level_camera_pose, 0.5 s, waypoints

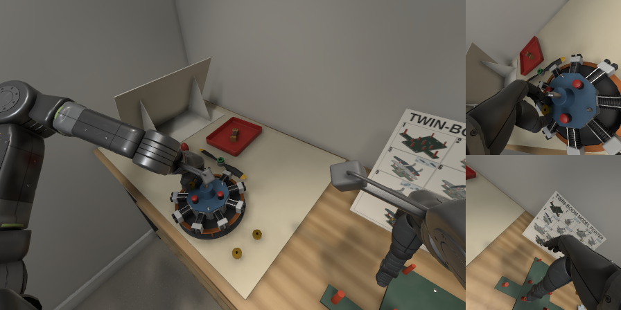R 216 324 136, 0 100 0, 67 0 74, 96, tips 15 -12 123, 21 106 124, 4 106 125, -13 107 122, -28 104 102. L -156 458 382, -24 97 -1, -39 -10 -92, 18, tips 15 -30 124, 24 -63 125, 6 -62 125, -10 -40 60, -21 -39 54. Base. Camera 1398, -5 68 73, 100 8 0
R554581284500600500567500574096t500500500i500500500m500500500r500500500l500500500 L461615345476597499461490408018t500500500i500500500m500500500r500500500l500500500 B500500500

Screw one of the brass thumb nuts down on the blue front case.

L461615346478597493488490401025t501503500i500496500m500497500r500500502l500500501
